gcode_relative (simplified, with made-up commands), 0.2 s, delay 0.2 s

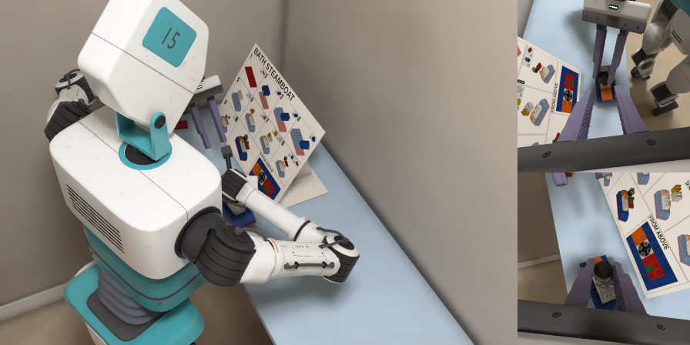R 391 94 94, 44 47 -76, 72 -69 0, 31. L 413 180 194, -16 -62 -77, -97 25 0, 37. Base. Camera -416 -739 1433, 50 45 -74, 69 -72 2

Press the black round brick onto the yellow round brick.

T1 G91 G1 X-0.3 Y-1.1 Z-7.0 A-0.7 B0.1 C-0.5 S0.0
